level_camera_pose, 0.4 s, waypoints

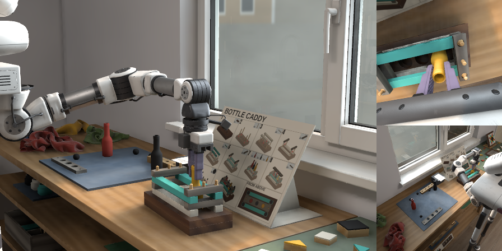R 19 402 1465, 0 100 0, 46 0 -89, 22. Base. Camera 538, 0 18 98, 100 0 0
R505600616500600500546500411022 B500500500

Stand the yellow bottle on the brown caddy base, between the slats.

R504601616500600500546500411038
